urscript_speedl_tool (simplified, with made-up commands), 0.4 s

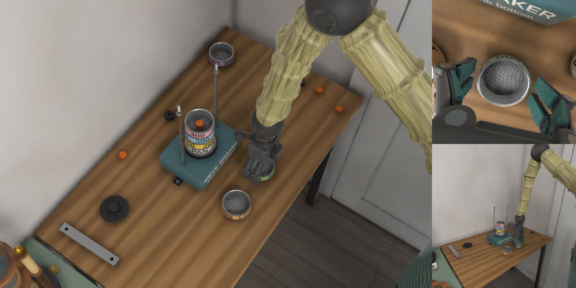R 134 1427 790, 1 100 1, 58 -1 82, 95. Camera 1458, 0 86 52, 100 0 0

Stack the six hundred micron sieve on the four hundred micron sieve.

speedl(in_tool([0.001, 0.000, 0.008, 0.00, 0.00, 0.00]), a=5)
rq_move(39)
